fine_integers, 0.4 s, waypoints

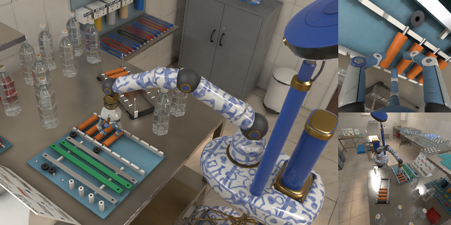R 613 237 67, 1 0 -100, 100 -1 1, 45, tips 0 -30 147, 27 15 147, -27 15 147. Base. Camera -161 1090 1200, 37 -65 -66, -82 -56 9
61253,23696,6682,22319,22093,123,4515,0,-3016,14683,2670,1503,14650,-2707,1496,14701,0,0,0

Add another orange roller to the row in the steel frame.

61230,23831,3216,22319,22087,137,5383,0,-3516,14683,3070,1703,14650,-3007,1796,14701,27,2,0
